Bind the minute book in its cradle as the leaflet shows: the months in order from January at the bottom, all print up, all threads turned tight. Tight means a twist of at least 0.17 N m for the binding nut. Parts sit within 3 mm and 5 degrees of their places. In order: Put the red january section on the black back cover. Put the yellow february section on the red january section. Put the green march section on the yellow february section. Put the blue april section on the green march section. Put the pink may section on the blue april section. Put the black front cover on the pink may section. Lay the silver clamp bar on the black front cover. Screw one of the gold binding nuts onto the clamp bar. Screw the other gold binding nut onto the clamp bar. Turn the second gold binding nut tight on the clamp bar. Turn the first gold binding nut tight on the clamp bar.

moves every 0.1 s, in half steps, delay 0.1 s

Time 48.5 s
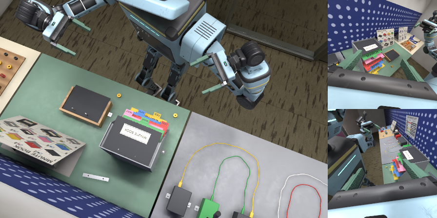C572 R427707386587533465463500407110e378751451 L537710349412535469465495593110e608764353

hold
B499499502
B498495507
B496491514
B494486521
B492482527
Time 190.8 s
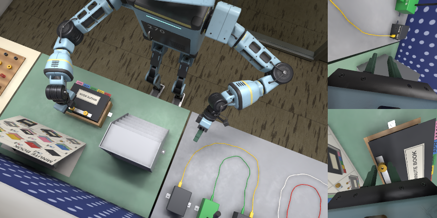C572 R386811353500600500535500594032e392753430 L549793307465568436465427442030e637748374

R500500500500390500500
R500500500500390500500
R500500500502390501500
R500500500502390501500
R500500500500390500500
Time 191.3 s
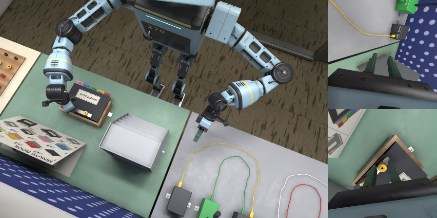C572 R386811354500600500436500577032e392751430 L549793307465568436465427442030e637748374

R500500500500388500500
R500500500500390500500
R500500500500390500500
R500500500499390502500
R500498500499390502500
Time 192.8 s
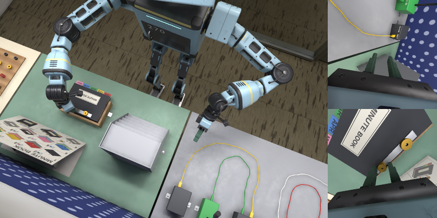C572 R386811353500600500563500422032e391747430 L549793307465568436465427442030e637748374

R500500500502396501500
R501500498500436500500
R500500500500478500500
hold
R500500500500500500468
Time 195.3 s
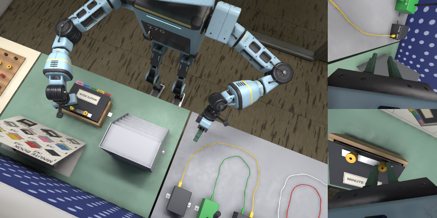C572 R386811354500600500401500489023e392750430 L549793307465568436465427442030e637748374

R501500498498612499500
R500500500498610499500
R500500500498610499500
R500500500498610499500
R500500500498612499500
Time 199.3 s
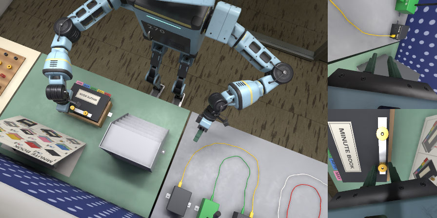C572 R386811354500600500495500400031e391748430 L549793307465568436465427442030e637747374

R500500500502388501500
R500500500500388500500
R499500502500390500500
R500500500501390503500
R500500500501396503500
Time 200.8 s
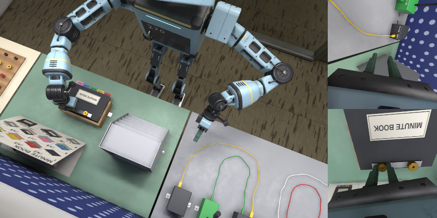C572 R386811354500600500597500474024e391746430 L549793307465568436465427442030e637747374

R500500500498606499500
R500500500498610499500
R500500500498612499500
R501500498498612499500
R501500498498610499500
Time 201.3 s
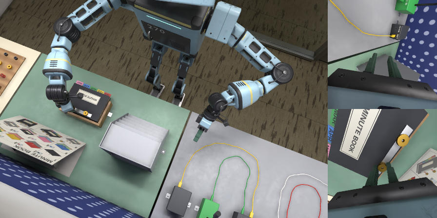C572 R386811354500600500530500405024e391747430 L549793307465568436465427442030e637747374

R500500500498610499500
R500500500498610499500
R500500500498610499500
R500500500498610499500
R500500500498612499500
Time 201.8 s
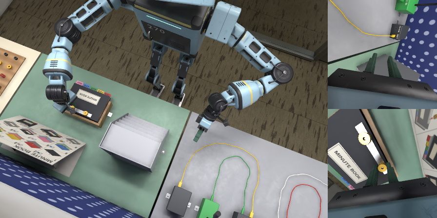C572 R386811354500600500434500425024e391749430 L549793307465568436465427442030e637747374

R500500500500612500500
R500498500500610500500
R500498500498610499500
R500498500498610499500
R500498500498610499500e500498500
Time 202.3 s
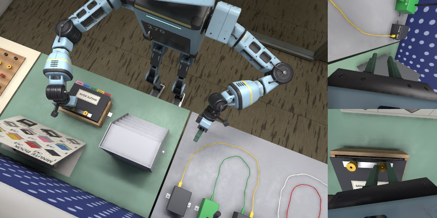C572 R386811354500600500405500530024e392751430 L549793307465568436465427442030e637748374

R500500500500612500500
R500500500500612500500
R500498500498610499500
R500498500498610499500
R500500500498610499500
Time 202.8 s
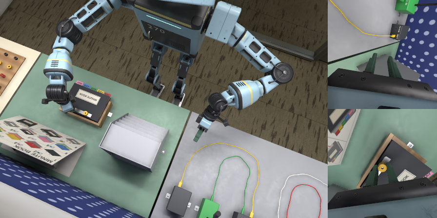C572 R386811354500600500468500595023e392751430 L549793307465568436465427442030e637747374

R500500500498610499500
R500500500498612499500
R500500500498612499500
R500500500500610500500
R500500500500610500500
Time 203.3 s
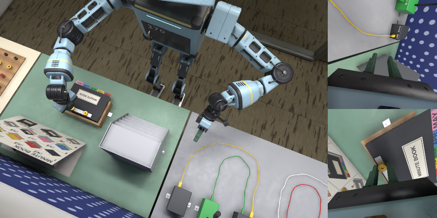C572 R386811353500600500566500575023e393753430 L549793307465568436465427442030e637747374

R500500500498602499510
R500500500498566499508
hold
hold
R500500500500500500500
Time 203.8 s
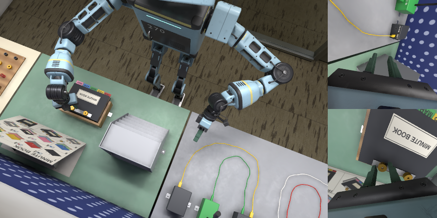C572 R386811353500600500597500525031e393755430 L549793307465568436465427442030e637747374

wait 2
R500498500500454500500
R500498500502408501500
R500500500502390501500
R500502500502388501500
R500500500500388500500
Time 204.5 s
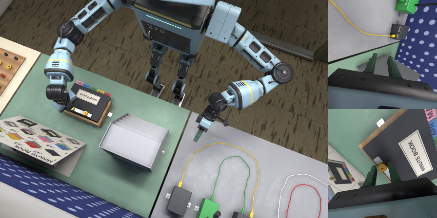C572 R386811354500600500562500578031e393753430 L549793307465568436465427442030e637747374

R500498500500390500500
R500498500500390500500
R501500498502390501500
R500500500501390503500
R500500500500390500500
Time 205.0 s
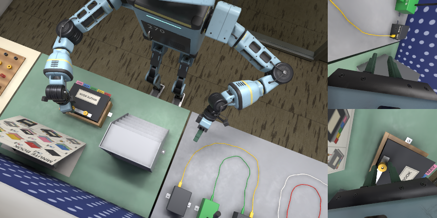C572 R386811353500600500463500593031e392751430 L549793307465568436465427442030e637747374

R500500500500390500500
R500500500500388500500
R500500500502390501500
R500500500500388500500
R500500500500388500500
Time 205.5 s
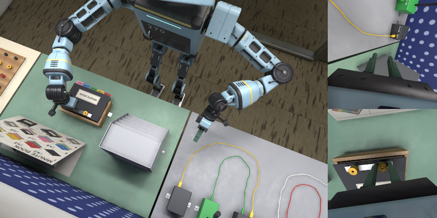C572 R386811353500600500401500516031e392750430 L549793307465568436465427442030e637747374

R499500502499390502500
R500498500499390502500
R500500500502390501500
R501500498502388501500
R501500498502390501500
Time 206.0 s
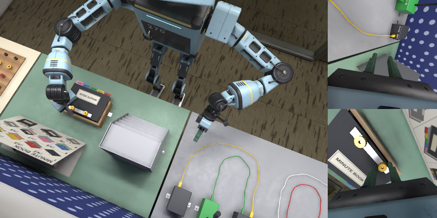C572 R386811354500600500437500422031e391748430 L549793307465568436465427442030e637747374

R500500500500390500500
R500500500500390500500
R499500502502390501500
R500500500502390501500
R500500500500390500500
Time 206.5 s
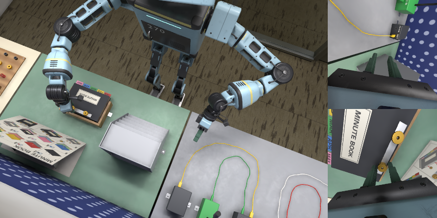C572 R386811354500600500536500407031e391747430 L549793307465568436465427442030e637747374

R500500500500390500500
R500500500502390501500
R500500500502396501500
R500500500500436500500
hold
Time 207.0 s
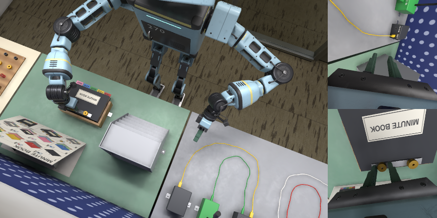C572 R386811354500600500597500477031e391746429 L549793307465568436465427442030e637747374

hold
R500500500500500500468
hold
hold
hold
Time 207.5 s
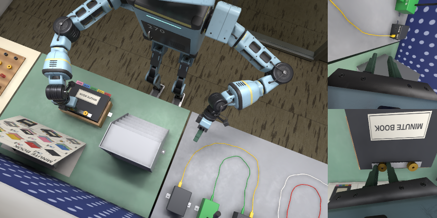C572 R386811354500600500598500481024e391746430 L549793307465568436465427442030e637747374

R500500500500508500500
R500500500500546500500
R500500500500588500500
R500500500500606500500
R500500500498610499500
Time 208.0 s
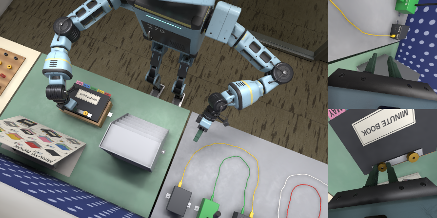C572 R386811354500600500580500441024e391746430 L549793307465568436465427442030e637747374

R500500500498610499500
R500500500498612499500
R500500500498612499500
R501500498498610499500
R501500498498610499500
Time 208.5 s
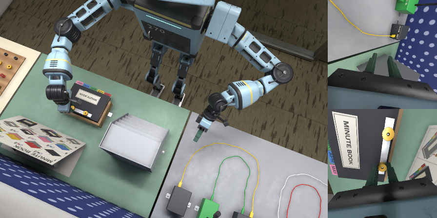C572 R386811354500600500489500401024e391748430 L549793307465568436465427442030e637747374

R500500500498610499500
R500500500498612499500
R500500500498612499500
R500500500498612499500
R500500500500612500500
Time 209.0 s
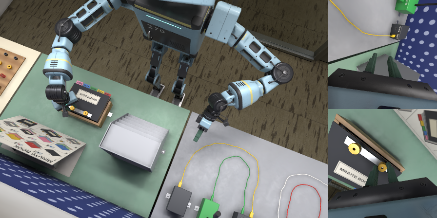C572 R386811354500600500409500459024e392749430 L549793307465568436465427442030e637747374

R500500500500612500500
R500500500498612499500e497500501
R500500500498612499500
R500500500498612499500
R500500500500612500500
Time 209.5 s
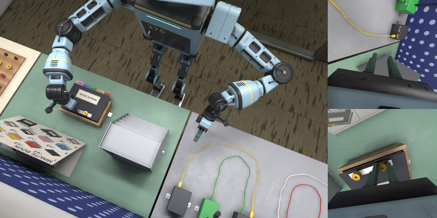C572 R386811354500600500425500566024e392750430 L549793307465568436465427442030e637747374

R500500500501612498500
R500500500499610497500
R500500500498612499500
R500500500500612500500
R500500500500612500500
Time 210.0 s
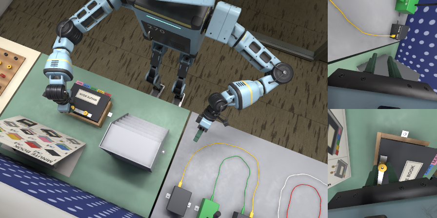C572 R386811354500600500508500600025e392752430 L549793307465568436465427442030e637747374

R500500500500612500500
R503500499498612499500
R500500500498614499500
R500500500500604500500
R500500500500564500500
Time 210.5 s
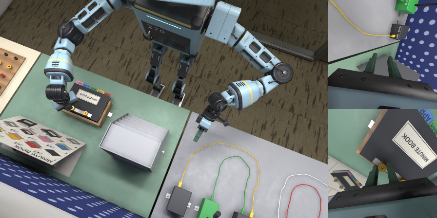C572 R386811354500600500590500543025e393754430 L549793307465568436465427442030e637747374

R500500500500522500500
hold
hold
R500500500500500500510
R500500500500500500508
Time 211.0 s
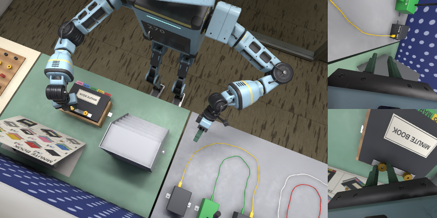C572 R386811353500600500597500525024e393755430 L549793307465568436465427442030e637747374

hold
hold
R500500500500492500500
R500498500500454500500
R500494500500414500500
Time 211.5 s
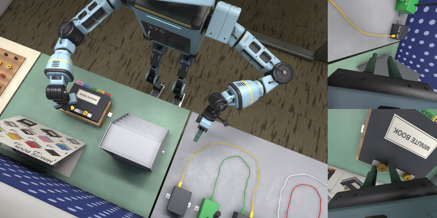C572 R386811353500600500595500532032e393754430 L549793307465568436465427442030e637747374

R500488500500396500500
R500484500500392500500
R501482498499390502500
R503484499501390503500
R507484497502390501500
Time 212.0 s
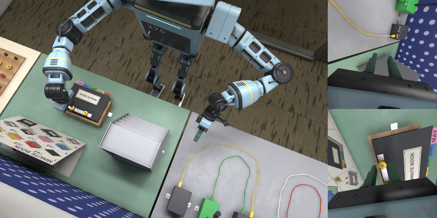C572 R386807353500600500526500597032e392751430 L549793307465568436465427442030e637747374

R511486495500392500500
R513492495500390500500
R516496494502390501500
R517498493502392501500
R517498493500392500500
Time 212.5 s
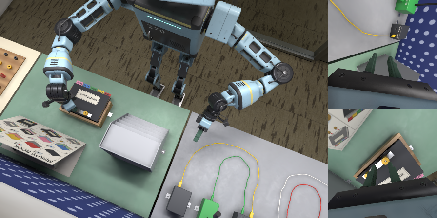C572 R389805352500600500430500572032e392748429 L549793307465568436465427442030e637747374

R516500494500390500500
R518500495500390500500
R519498494500390500500
R517498493499392502500
R516498494499392502500
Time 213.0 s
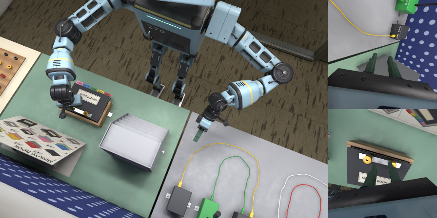C572 R394805350500600500403500477032e393747427 L549793307465568436465427442030e637747374

R516500494502390501500
R516500494502392501500
R517498493502392501500
R517498493500390500500
R517500493500390500500
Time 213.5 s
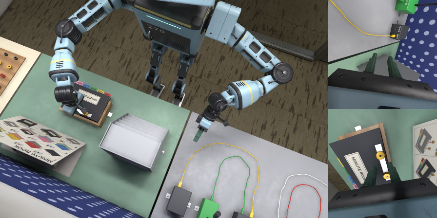C572 R399804349500600500469500405032e394746426 L549793307465568436465427442030e637747374

R516500494502390501500
R516498494502392501500
R516498494500392500500
R516500494500390500500
R512500496502390501500
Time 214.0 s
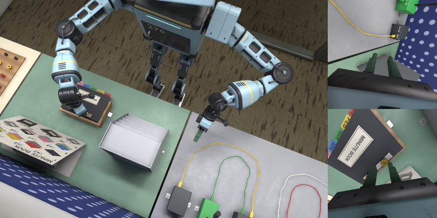C572 R404804347500600500574500432032e395744423 L549793307465568436465427442030e637747374

R508498496502400501500
R504498498500438500500
R500500500500476500500
hold
hold
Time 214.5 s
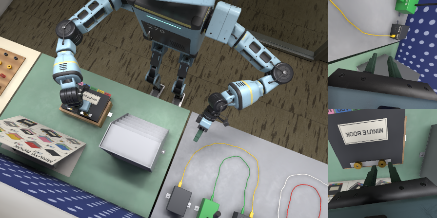C572 R405804347500600500597500475032e396743423 L549793307465568436465427442030e637747374

hold
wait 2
R498510499500494500500
R499518497500488500500
R499524497500486500500
R498524499500484500500
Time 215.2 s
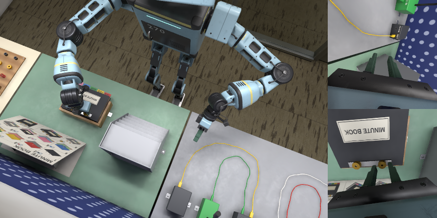C572 R405807346500600500598500480032e396744422 L549793307465568436465427442030e637747374

R498524499500484500500
R500518500500486500500
R500510500500486500500
R500504500500486500500
hold
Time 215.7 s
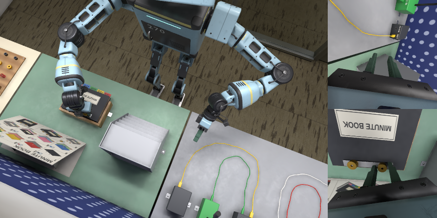C572 R404811346500600500600500494032e397746422 L549793307465568436465427442030e637747374

hold
R500500500499498502500
R500498500499498502468
R500498500500500500500
hold
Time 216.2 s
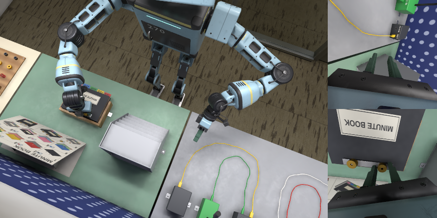C572 R404811346500600500600500497025e397746422 L549793307465568436465427442030e637747374

hold
R500500500500526500500
R500500500498570499500
R500500500498600499500
R500500500499608497500
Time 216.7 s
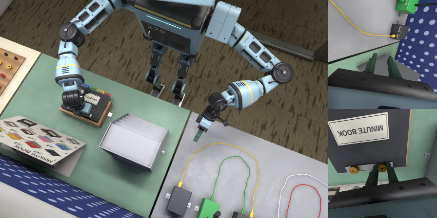C572 R404811346500600500593500464024e397747422 L549793307465568436465427442030e637747374

R501500498499610497500
R501500498498610499500
R501500498498610499500
R501500498498610499500
R501500498498612499500
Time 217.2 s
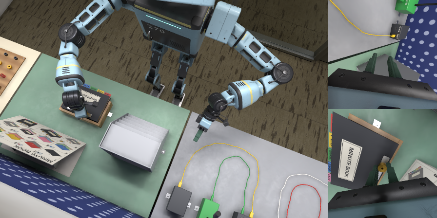C572 R404811346500600500516501401024e397748422 L549793307465568436465427442030e637747374

R501500498498610499500
R501500498498610499500
R501500498498610499500
R501500498498612499500
R501500498498612499500
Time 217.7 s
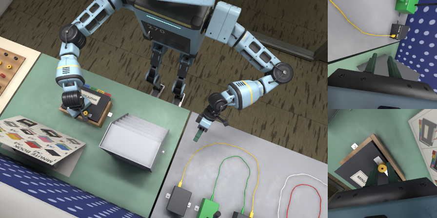C572 R404811346500600501423501436024e398750422 L549793307465568436465427442030e637747374

R501500498497610501500
R501500498497610501500
R500500500498610499500
R500500500498610499500
R500500500498612499500
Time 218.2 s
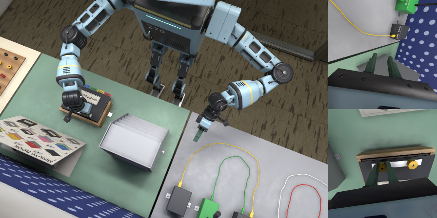C572 R404811346500600500406500535024e398752423 L549793307465568436465427442030e637747374

R500500500498610499500
R500500500499610497500
R500500500499612497500
R500500500500612500500
R500500500500612500500e501502498
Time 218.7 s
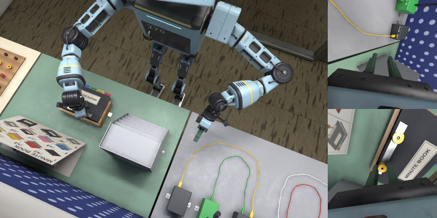C572 R404811346500600500493500600024e399755423 L549793307465568436465427442030e637747374

R500500500498610499500
R500500500498610499500
R500500500498610499500
R500500500498610499500
R500500500498586499510
